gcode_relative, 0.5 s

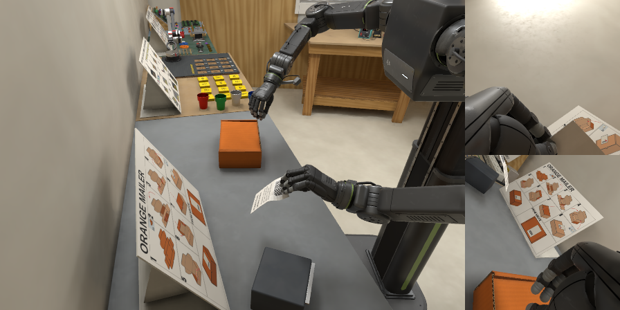R 484 -121 964, 12 17 -98, 58 79 21, 10, tips 13 28 104, 18 50 105, 3 50 105, -10 51 102, -23 53 92. L 449 284 994, 85 -23 -47, -45 12 -88, 0, tips 13 -34 103, 16 -41 105, 4 -42 104, -10 -37 101, -23 -40 92. Base. Camera 553 847 1463, 3 -82 -57, -100 -3 -1

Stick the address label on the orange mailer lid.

T1 G91 G1 X0.1 Y-1.6 Z-0.2 A0.0 B0.0 C0.0 S10.2
T2 G91 G1 X0.3 Y-1.8 Z0.4 A0.0 B0.0 C0.0 S0.4
T2 M100 (index) 0.0 -1.7 0.0
M100 (base) 53.1 -123.8 1.7
